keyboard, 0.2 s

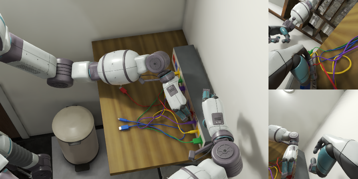R 245 979 632, 4 73 69, -4 -68 73, 8, tips 24 38 133, 26 79 135, 9 55 93. L 200 1165 707, 47 87 -16, -23 29 93, 0, tips 25 -48 132, 28 -67 134, 9 -55 78. Base. Camera 1205, -1 81 59, 100 1 0

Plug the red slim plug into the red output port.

L> a6 r1 s1 thumb -2 7 4 index -2 -8 5 middle 0 1 4
